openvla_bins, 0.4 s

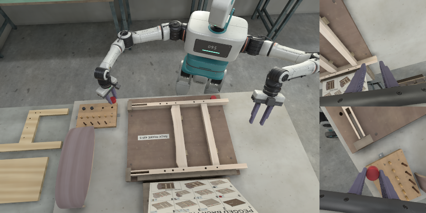R -303 -45 1149, -1 48 88, -54 74 -41, 38. L 504 78 927, -9 85 53, 98 15 -8, 43. Base. Camera 1911, 0 -48 -88

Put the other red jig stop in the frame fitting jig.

181 110 112 127 154 175 0 128 128 128 128 128 128 85 128 128 128
